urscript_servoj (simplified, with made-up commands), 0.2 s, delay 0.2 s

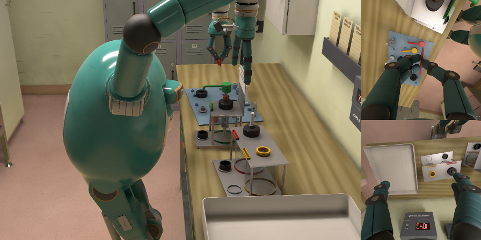R joints 4 139 33 86 139 -107 -67, 342 -351 450, 0 0 -100, 0 100 0, 126, tips 0 -75 146, 12 74 147, -12 74 147. L joints 113 84 -69 121 -61 99 -97, 349 233 298, 1 0 -100, -95 -30 -1, 0, tips 0 10 145, 12 -7 147, -12 -8 146. Torso joints 471. Base. Camera 128 -1537 868, 3 90 -43, 100 -4 0
right: servoj([0.0717, 2.4249, 0.5682, 1.4988, 2.4326, -1.8729, -1.1687])
right: rq_move(0)
right: set_thumb([0.000, -0.075, 0.146])
right: set_index([0.012, 0.074, 0.147])
right: set_middle([-0.012, 0.074, 0.147])
left: servoj([1.9770, 1.4712, -1.2123, 2.1119, -1.0567, 1.7220, -1.6986])
left: rq_move(255)
left: set_thumb([0.000, 0.010, 0.145])
left: set_index([0.012, -0.007, 0.147])
left: set_middle([-0.012, -0.008, 0.146])
set_torso([0.471])
set_base([0.000, 0.000, 0.0000])

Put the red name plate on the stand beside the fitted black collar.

right: servoj([0.0772, 2.4220, 0.5681, 1.4994, 2.4320, -1.8753, -1.1673])
left: servoj([2.1182, 1.1279, -1.2220, 2.0348, -1.0029, 1.6751, -1.4514])
left: rq_move(254)
left: set_thumb([0.000, 0.003, 0.142])
left: set_index([0.012, -0.002, 0.145])
left: set_middle([-0.012, -0.003, 0.144])
